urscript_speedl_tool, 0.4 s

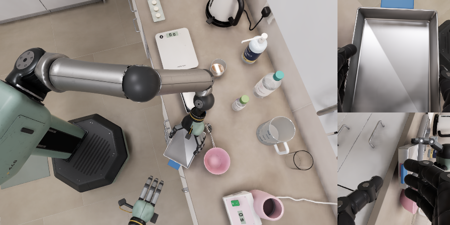R -48 957 -59, 35 48 81, 19 -88 44, 29, tips 0 -24 145, 23 22 147, 0 22 147, -23 22 147. L 79 986 114, -24 80 -56, -88 6 47, 114, tips 0 66 146, 23 -58 148, 0 -66 147, -23 -68 146. Camera 1033, 1 97 24, 100 -1 0

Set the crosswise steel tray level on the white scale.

speedl(in_tool([0.001, 0.000, -0.001, 0.00, 0.00, 0.00]), a=5) # right
rq_move(198) # right
set_thumb([0.000, 0.000, 0.000]) # right
set_index([0.000, 0.000, 0.000]) # right
set_middle([0.000, 0.000, 0.000]) # right
set_ring([0.000, 0.000, 0.000]) # right
speedl(in_tool([0.011, 0.014, -0.107, 0.10, -0.02, -0.13]), a=5) # left
rq_move(53) # left
set_thumb([0.000, 0.000, 0.000]) # left
set_index([0.000, 0.000, 0.000]) # left
set_middle([0.000, 0.005, 0.000]) # left
set_ring([0.000, -0.002, -0.001]) # left
